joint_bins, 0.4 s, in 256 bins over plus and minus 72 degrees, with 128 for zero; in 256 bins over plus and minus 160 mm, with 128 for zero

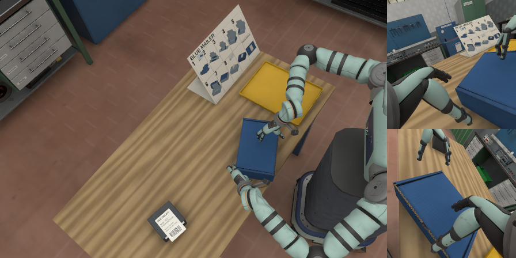R joints 85 42 -70 114 90 -97 109, 454 -9 123, -21 4 -98, 95 23 -20, 81, tips 13 -9 104, 17 88 105, 3 89 106. L joints 47 59 -35 97 104 -53 22, 554 175 110, -8 -49 -87, -87 46 -17, 81, tips 13 11 103, 18 -89 104, 3 -90 105. Torso joints 217. Base. Camera 497 679 1423, 20 -45 -87, -96 -25 -10

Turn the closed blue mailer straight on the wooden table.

104 146 147 124 114 167 77 255 128 128 128 128 128 128 128 128 128 116 136 133 145 111 142 135 255 128 128 128 128 128 128 128 128 128 128 128 128 128
